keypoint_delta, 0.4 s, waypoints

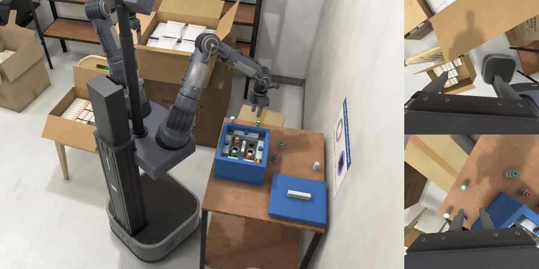R 298 1287 1417, -3 100 -2, 45 0 -89, 35. L -359 1145 1860, 0 100 0, 71 0 -71, 110. Base. Camera 1436, 2 72 70, 100 -2 0

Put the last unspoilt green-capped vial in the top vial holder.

R522556538505499503510500506 L500500499 B500500500
